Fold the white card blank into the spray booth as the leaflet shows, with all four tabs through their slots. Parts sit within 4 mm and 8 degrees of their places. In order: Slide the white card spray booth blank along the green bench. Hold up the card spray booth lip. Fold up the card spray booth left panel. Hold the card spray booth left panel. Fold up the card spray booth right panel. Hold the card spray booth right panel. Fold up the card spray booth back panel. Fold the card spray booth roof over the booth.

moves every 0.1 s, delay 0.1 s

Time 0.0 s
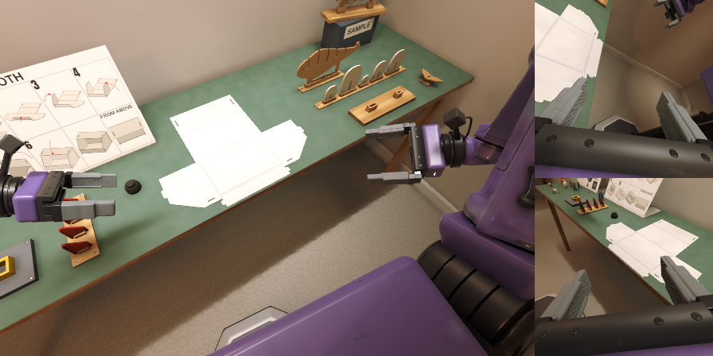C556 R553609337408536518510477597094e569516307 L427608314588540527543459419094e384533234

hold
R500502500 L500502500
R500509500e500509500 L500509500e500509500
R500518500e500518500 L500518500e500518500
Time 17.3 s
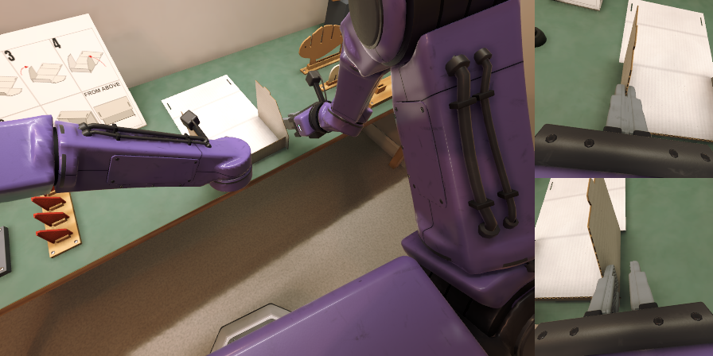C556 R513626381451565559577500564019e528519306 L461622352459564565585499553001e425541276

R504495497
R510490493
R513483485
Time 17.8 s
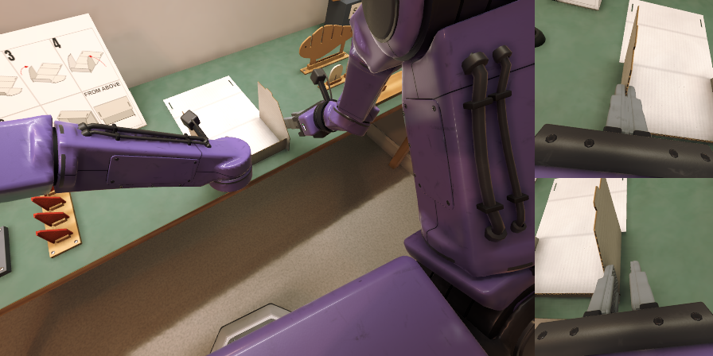C556 R516623379451565559577500564020e530516303 L461622352460564565585499553001e425541276

R480482494500513500500e480490468
R475496507500512500500e484499486
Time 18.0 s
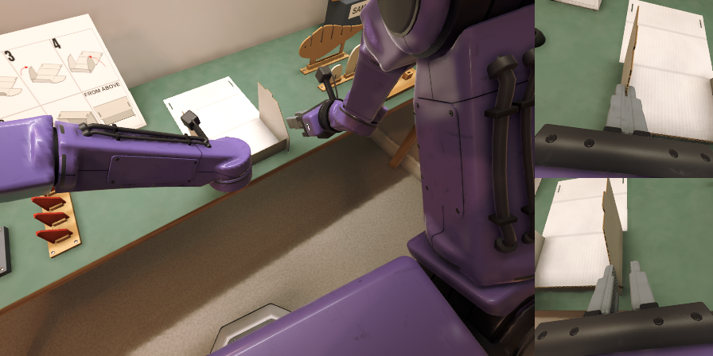C556 R516619375453564560579500562020e529513298 L461622352460564565585500553001e425541277

R480510515500507500500e490509507
R486518519e492515518
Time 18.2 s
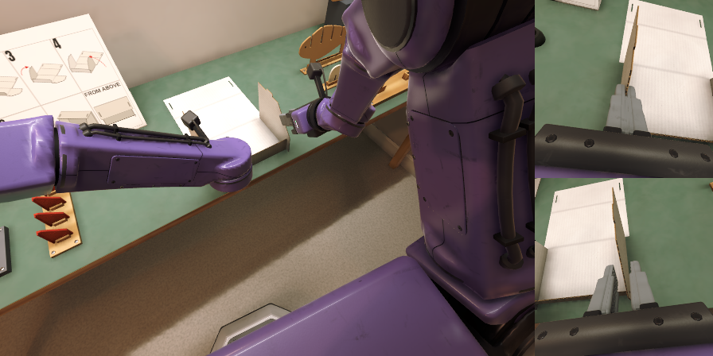C556 R512616376458564564584500554020e526512294 L462622352460564565585499553001e426541277

R489518517500500499500e490515517
R493511510501500499500e493510510
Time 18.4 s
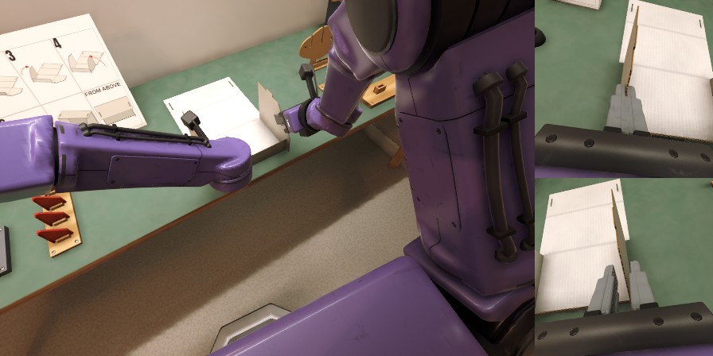C556 R509620379460564565585500553020e524515297 L461622352460564565585500553001e425541277

Re496505504
hold
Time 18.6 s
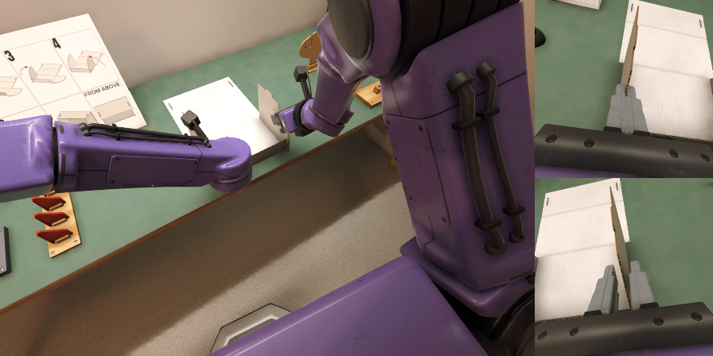C556 R507622381460565565585499553020e523517299 L461622351460564565585500553001e425541276

hold
hold
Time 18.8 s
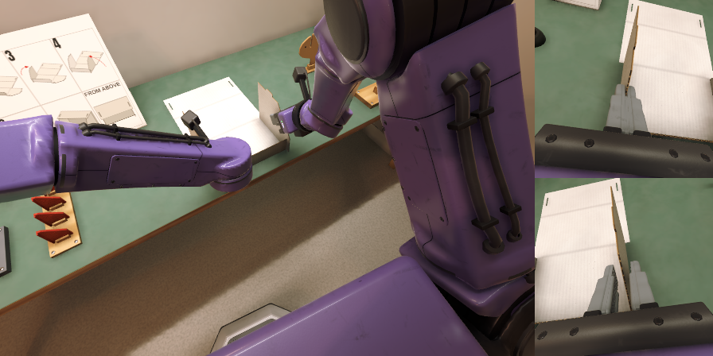C556 R507622382460564565585499553020e522517299 L461622352460564565585500553001e425541277

R500500500500500500480
hold
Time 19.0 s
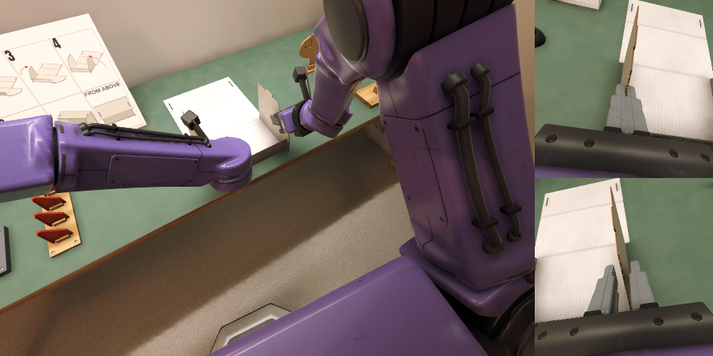C556 R507622382460564566585499553020e522517299 L461622352460564565585500553001e425541277

hold
R499501500
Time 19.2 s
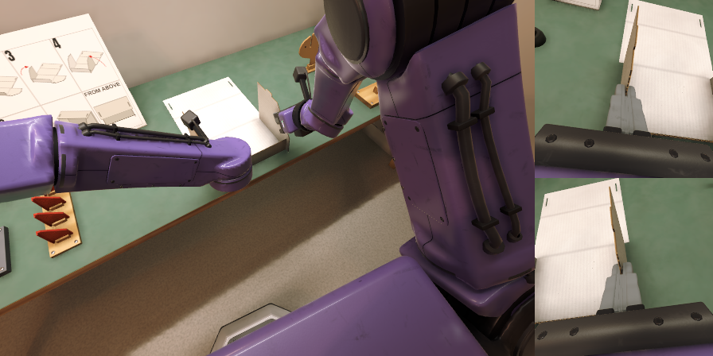C556 R507622382460564566585499553001e522517299 L461622351460564565585500553001e425541277

hold
hold
L500500500
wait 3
L500500500500500500519
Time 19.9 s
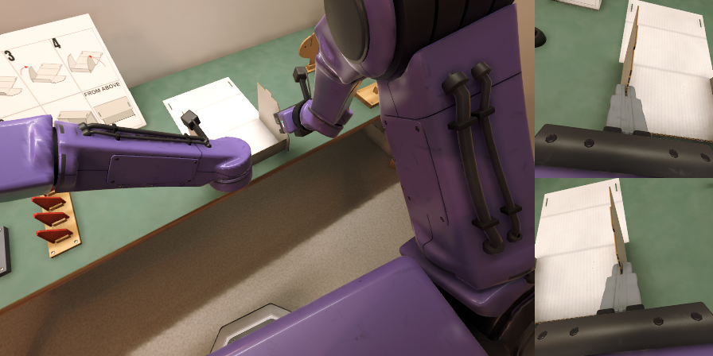C556 R507622382460564565585499553001e522517299 L461622351460564565585500553001e425541276

hold
hold
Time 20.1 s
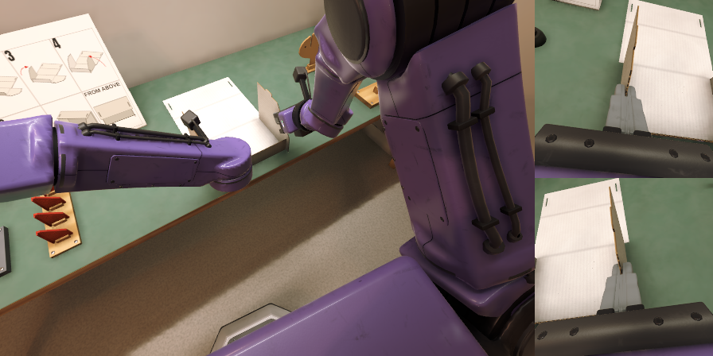C556 R507622382460564565585499553001e522517299 L461622351460564565585500553015e425541276

hold
L501498498
L505493493
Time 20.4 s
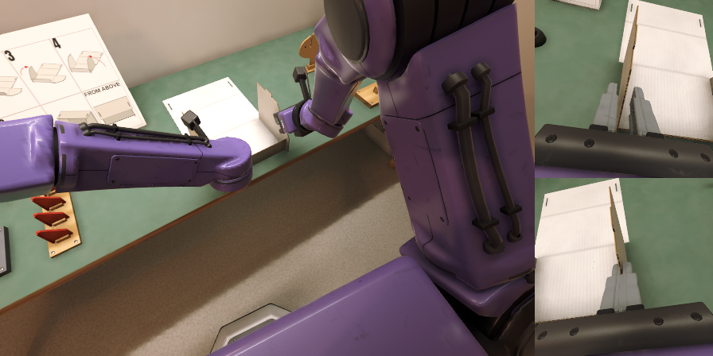C556 R507622382460564565585499553001e522517299 L461622351460564565585500553020e425541276

R500502501 L507488486
L506485482
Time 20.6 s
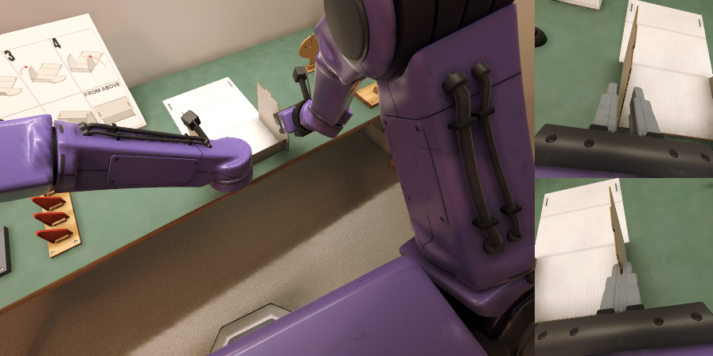C556 R507622381460564565585499553001e522517299 L462621350460564565585500553020e425540276

R500501501 L496487479500503500500
R501500502500499500500 L478493479500512500500
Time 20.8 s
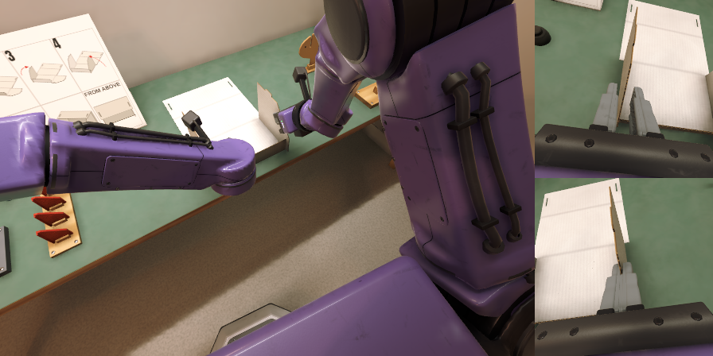C556 R507622382460564565585499553001e522518299 L463619347460564565585500553020e425538275

R502499505502497501500 L463501488501520501500
R503497509504494503500 L460509510501523500500
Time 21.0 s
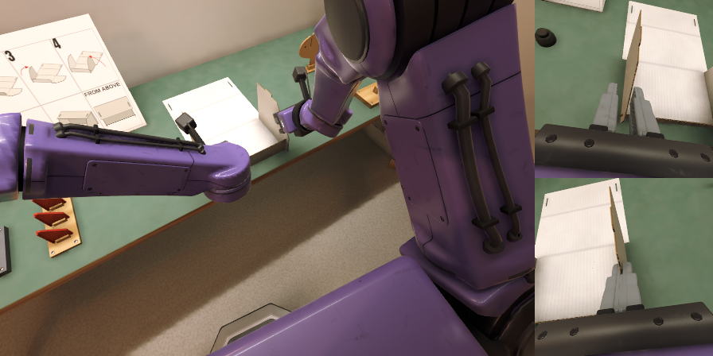C556 R507622382460564565585499553001e522517299 L461617343463564567588500548020e420535272

R504496514506491504500 L464515532501521500500
R507496518508489506500 L470517548502517501500
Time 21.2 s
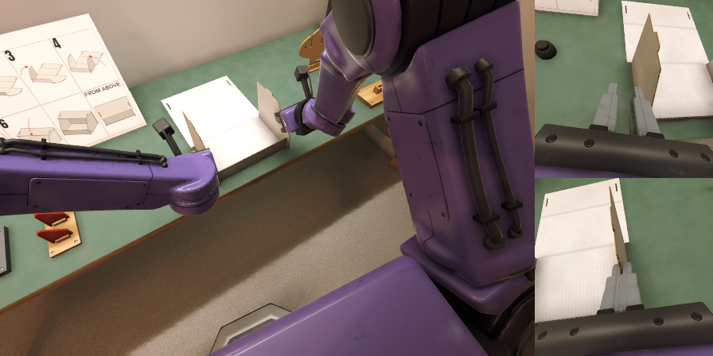C556 R508622383457562565583499556001e525518302 L454618343473563573594500535020e410535267

R509496521509487507500 L472518551503514501500
R510495522509486508500 L472518550505511501500e487528505
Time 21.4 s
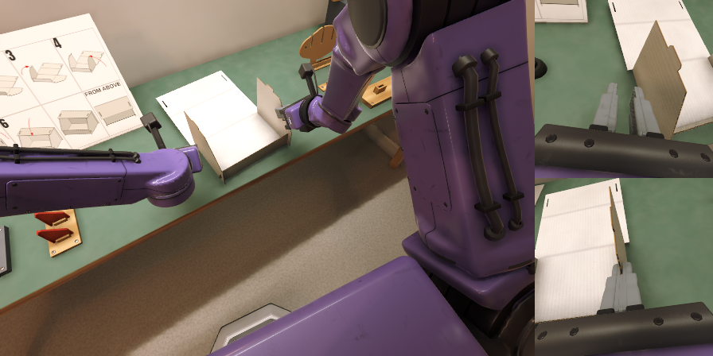C556 R509621386450558565579499561001e529519306 L448621351482563576597500524020e404540266

R510495521509486508500 L468517546506511500500
R509496519507488508500 L464517543508511500500
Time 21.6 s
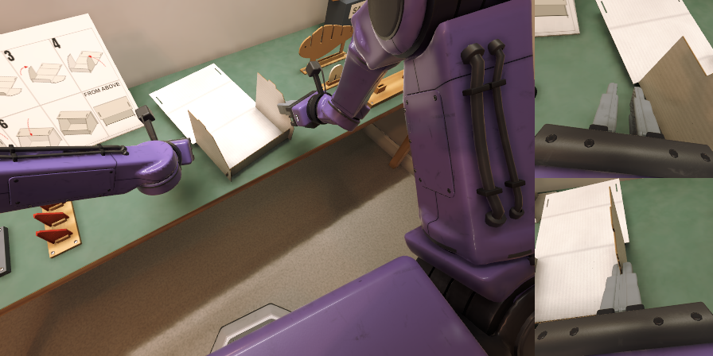C556 R510620390442552563573499568001e535521311 L443624360487561578599500516020e400545266

R507497516506490507500 L459520541508512500500
R505498511504493504500 L456526540509513501500
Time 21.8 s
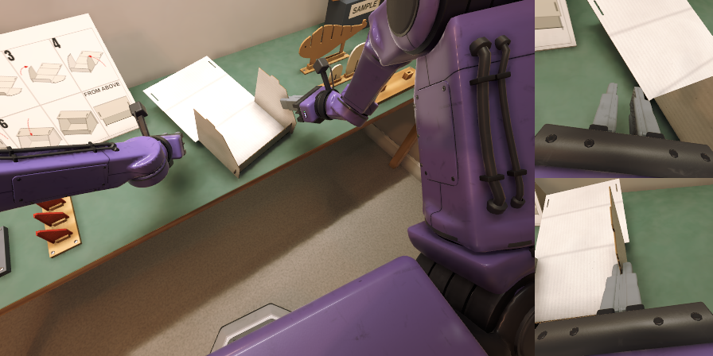C556 R512620393434546560567500574001e541524316 L436627369493558581600499509020e398551267

R503499506503496502500 L462529539507512501500
L479528540505508501500
